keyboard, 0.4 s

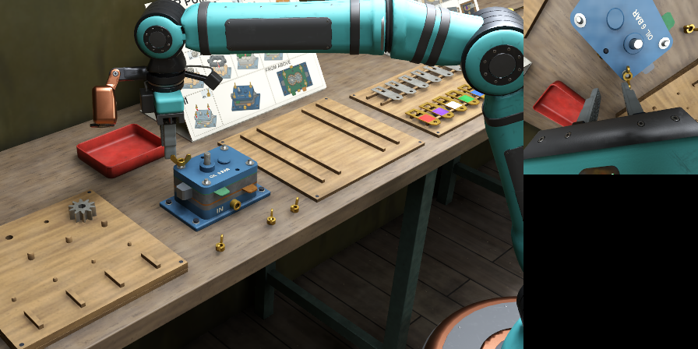R -150 688 1203, 0 100 0, 24 0 -97, 38. Camera 795, 2 53 85, 100 -3 0

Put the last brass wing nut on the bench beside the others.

> d27 r12 s23
